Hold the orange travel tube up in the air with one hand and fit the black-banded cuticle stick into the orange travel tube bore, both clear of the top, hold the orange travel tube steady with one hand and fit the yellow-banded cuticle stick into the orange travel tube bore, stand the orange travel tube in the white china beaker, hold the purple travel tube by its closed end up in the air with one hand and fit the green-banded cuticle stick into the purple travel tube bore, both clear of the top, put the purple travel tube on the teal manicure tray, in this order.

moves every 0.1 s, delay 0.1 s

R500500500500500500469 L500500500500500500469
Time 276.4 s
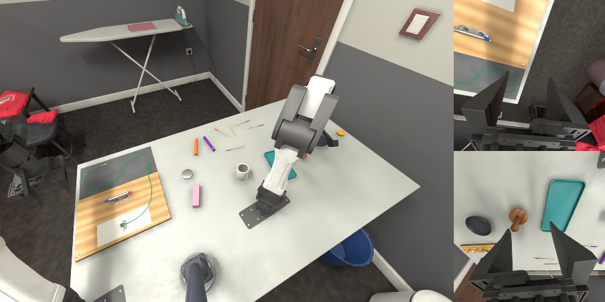C550 R574636369500600499414500448075 L365634311502600499415501448075

R499501504500504499500 L503503511502501501500
R498501510499510496500 L509507529505503502500
R497502516499516494500 L516509544507504502500
R494502521500520493500 L522510553508505502500
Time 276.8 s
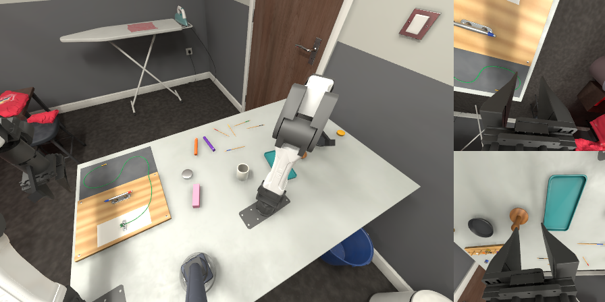C550 R574637371503600498410502456044 L367636318500600503413501450044

R491503524502523492500 L528510553508505502500
R489503526503525491500 L533510551509505501500
R486504528503526491500 L538510549509506501500
R484505530504526491500 L540509546509506500500
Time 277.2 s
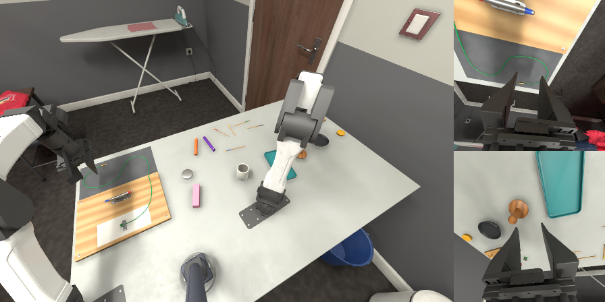C550 R570638379513599497402513486044 L378639338498599514410504457044

R482507532506526491500 L542509543508506500500
R482508533508525491500 L542509539508505499500
R481508534509526491500 L545509538508505498500
R480509534509525491500 L547508535508505498500
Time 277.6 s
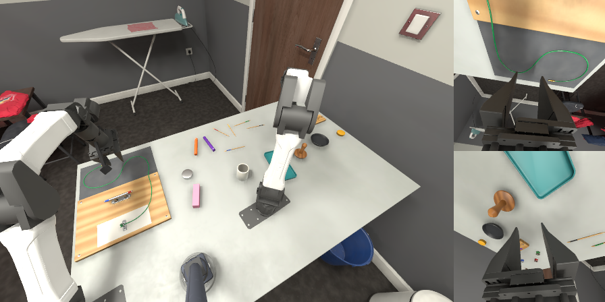C550 R563640391524597498405523522044 L395642354500597526407509465044

R479511535510525492500 L549508533508506498500
R478512535511525492500 L551508530508506498500
R477512536513525492500 L552508528508506497500
R475513537514524492500 L553509526507505496500
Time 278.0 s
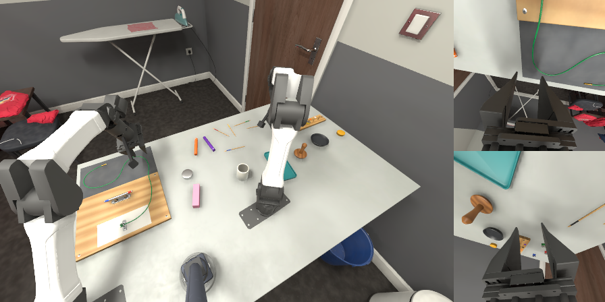C550 R554644404534594501422528557044 L413645367504593536405515473044

R475514537515523493500 L554510524507505496500
R475515535515521494500 L556509521507506496500
R477514533515520495500 L559507518507506496500
R479513529514517496500 L559506516506506495500
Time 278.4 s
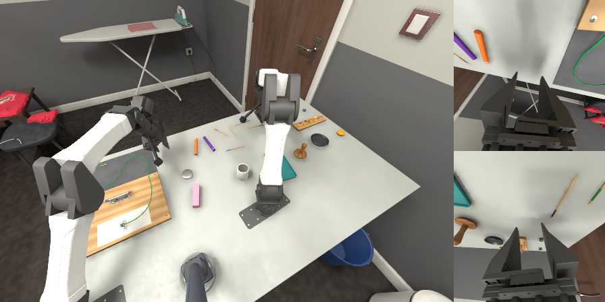C550 R545649417543590507446520582044 L434648376512589544404522482044

R482511525512515497500 L558507512506506495500
R484511522511513498500 L555508509505505495500
R489512518509510498500 L545510506503504496500
R493515512506507498500 L532513506502503497500
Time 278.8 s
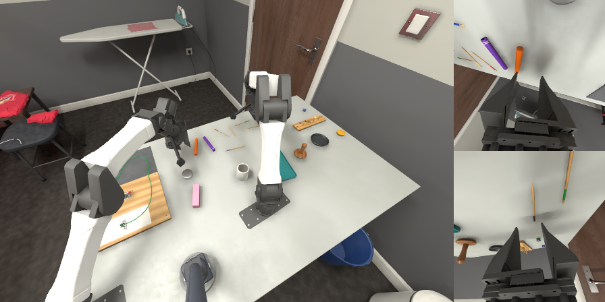C550 R538654426548587512464507593044 L456650380521584550405529491044

R497513507503504499500 L519512503
R499509503502502499500 L510507502501501499500
hold
hold
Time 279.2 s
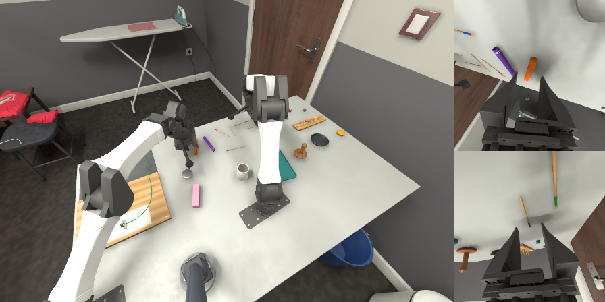C550 R537657429550586513469503595044 L462653382523583551405530494044

hold
R509501502499501498478 L502504502500500499492
R517502503499502497500 L503507504500500498500
R515507503 L506513506
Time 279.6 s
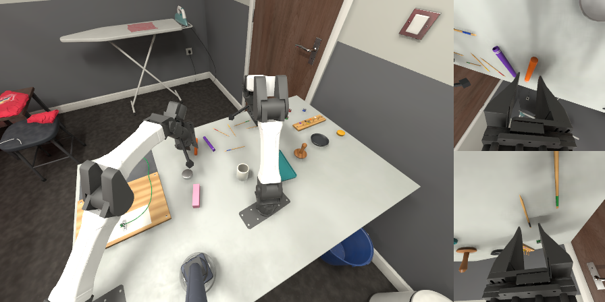C550 R539657429551585512470504595023 L462653382523583551405531493036

R510512502 L506518507
R506515501 L505518506
R504514500 L501514505
R503512500 L501507503501500499500
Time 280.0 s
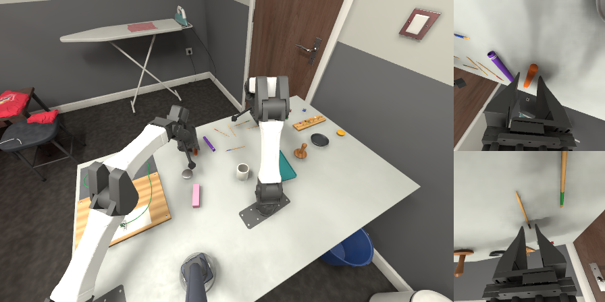C550 R542661430552585512471504595022 L463659384524583551405531494036

R502509500
R502508499 L499505500
R502510499 L500506500
R502511499
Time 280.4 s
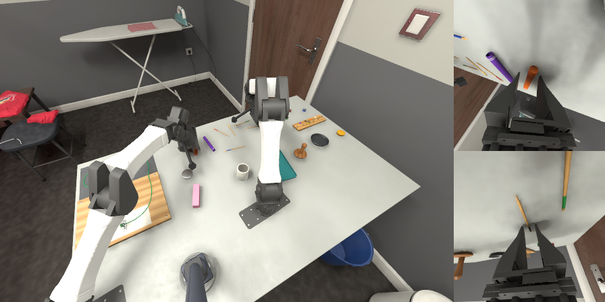C550 R542662430552585512471504595022 L463660385525582552405532494036

R502512499499500500478 L500505501500500499473
hold
L502505499499500500500
L501504498
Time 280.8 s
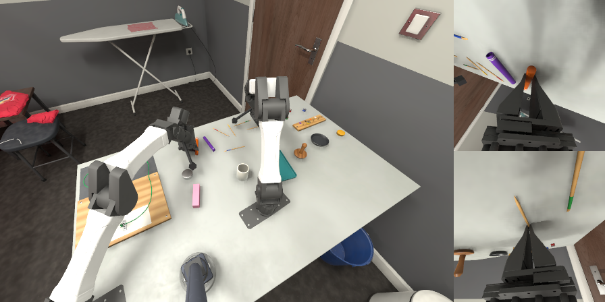C550 R543662429552585511470507595002 L464660385525581553406533495014

hold
L499503500499500500495
hold
hold
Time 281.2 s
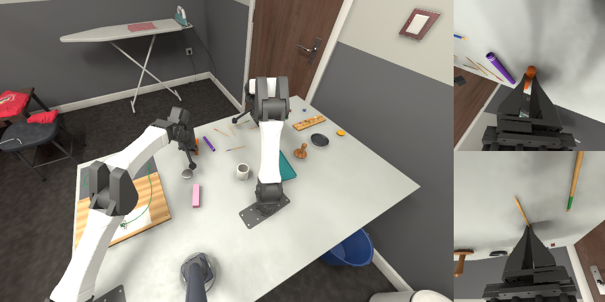C550 R543662429552584511470507595002 L463660385525582552406533494014

hold
R492490504502498501500 L500488500501500498500
R483469504503494502500 L501476503503500496500
R474457509507488505500 L506473511507500492500
R464455516513482507500 L511475521512499489500
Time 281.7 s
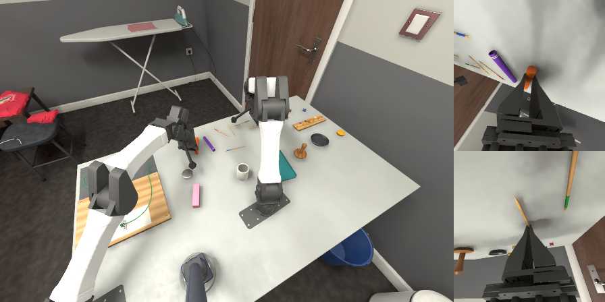C550 R540659429552585512466507594002 L464657386527580553406535495014

R457455518516477507500 L514476529516500486500
R453455515517474507500 L517476533518501484500
R452455511517472506500 L517478533518502482500
R454456507517471504500 L517480529517504482500
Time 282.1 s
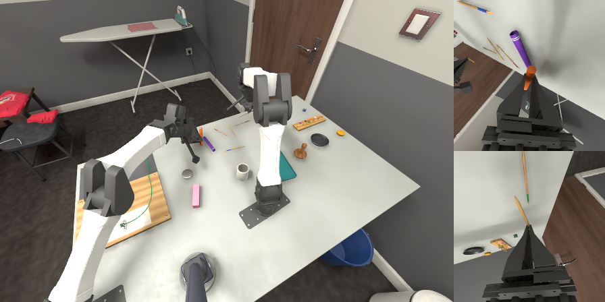C550 R524642435536584542441486579002 L469651395539564566414550503014

R454455503518471503500 L518480524518506482500
R455453500519472502500 L519480519518507483500
R456451495521473500500 L518480511517509483500
R457450491522473499500 L516479505516511484500
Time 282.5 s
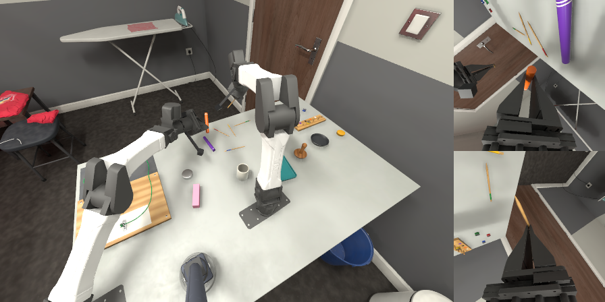C550 R507624438510570570417467545002 L476641405556534576429566523014

R459449487523474498500 L514479498516513485500
R462448485523475497500 L512478494518513486500
R466448481524476496500 L510479490519513488500
R469450477525477496500 L508480488519512489500
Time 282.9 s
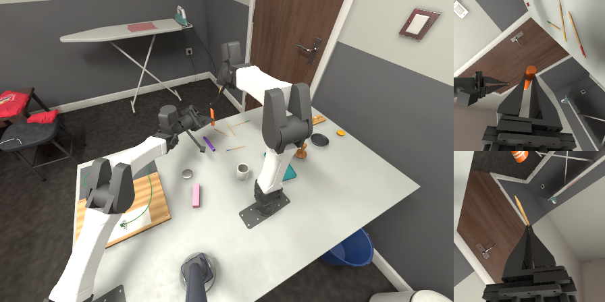C550 R491605434483545588408462502002 L483630406572502569449570550014

R473455474524481496500 L506483486519511490500
R477461474522484496500 L504486486518509492500
R482467475520487497500 L504488486517506493500
R487474477517489497500 L504489487515504493500
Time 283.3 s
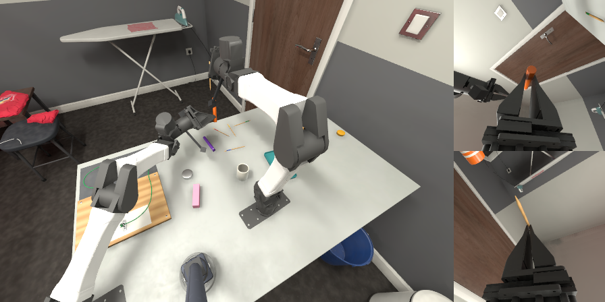C550 R480587425461517590410473466002 L486622401579475555467559574014

R492487479512492498500 L499491489513502493500
R495498483508495499500 L499493490511501494500
R497503489 L500497493507501497500
hold
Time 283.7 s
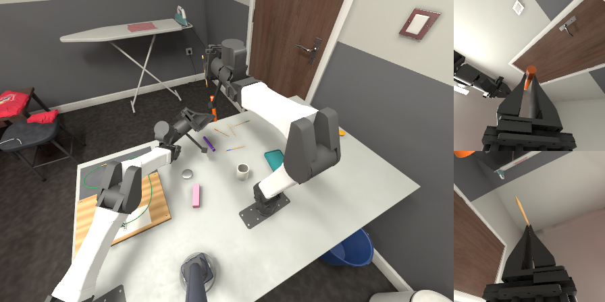C550 R476581417451502587414482452002 L486617396578458547475547585014

hold
R500499498
L502504499
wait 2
R506502504499500500500
R511505509497500500500 L502504499
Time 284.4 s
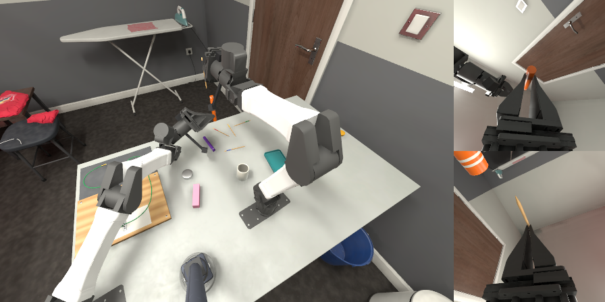C550 R476581416450502587414483451002 L486616396578456545475545586014

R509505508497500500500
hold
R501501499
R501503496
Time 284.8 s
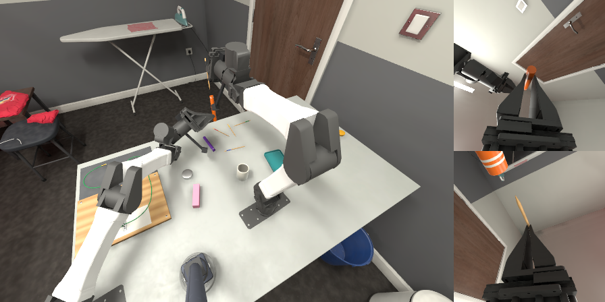C550 R479583418451504587414482452002 L486616396578456545475545586014

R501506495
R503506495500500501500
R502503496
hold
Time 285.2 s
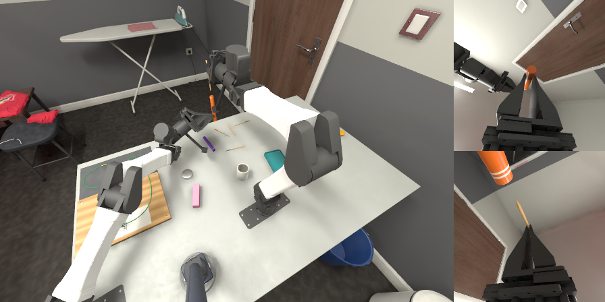C550 R479585417451504587414481452002 L486616396578456545475545586014

hold
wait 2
R499501502502500501500
R499503504504500501500
R498504501504499501500
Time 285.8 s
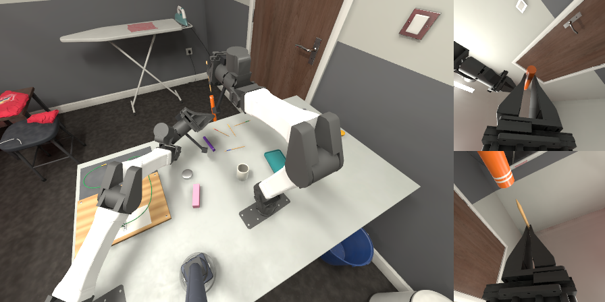C550 R480585417451504587414481452002 L486616396578456545475545586014

R499504497
R500506495
R502507495
R502507495501500501500
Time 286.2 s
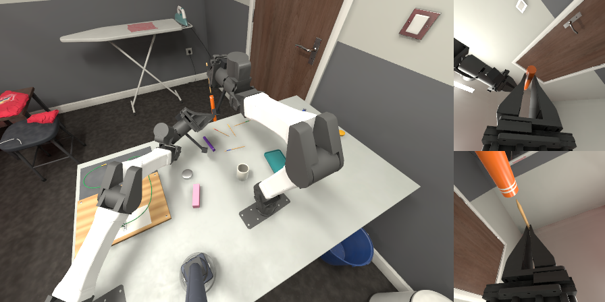C550 R479587417450500587415482451002 L486616396578456545475545586014

R501506495
R501504495
R500503495
hold
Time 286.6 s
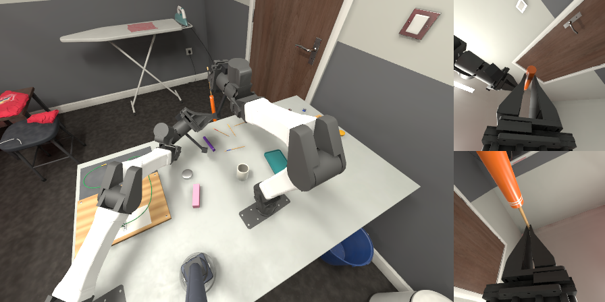C550 R480590415450500587415482451002 L486616396578456545475545586014

R500501498
hold
hold
hold
R500504498
